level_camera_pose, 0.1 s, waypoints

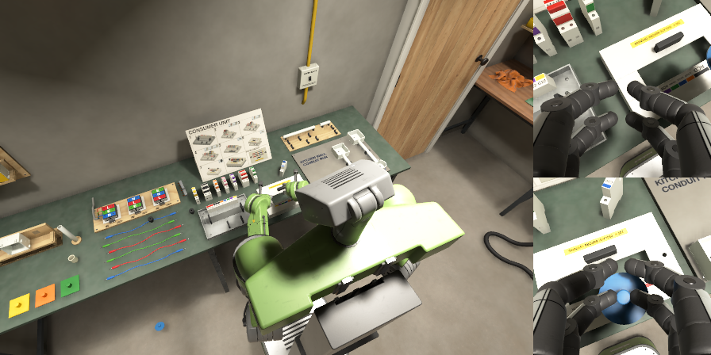R 118 1171 808, -4 79 61, 100 0 7, 6, tips 18 -11 145, 18 10 145, -18 15 146, -18 -13 146. L -31 1171 742, 7 79 61, 99 0 -11, 8, tips 18 12 147, 18 -12 147, -18 -12 147, -18 12 147. Base. Camera 2161, -1 80 60, 100 1 0
R529793452496579561600500507006t500500500i500500500m500500500r500500500 L492793435507579561599500489008t500500500i500500500m500500500r500500500 B500500500

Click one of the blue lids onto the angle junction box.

R529793452495579561600500508000t500507497i500491496m500486495r500514494 L492793435506579561599500490007t500500499 B500487500
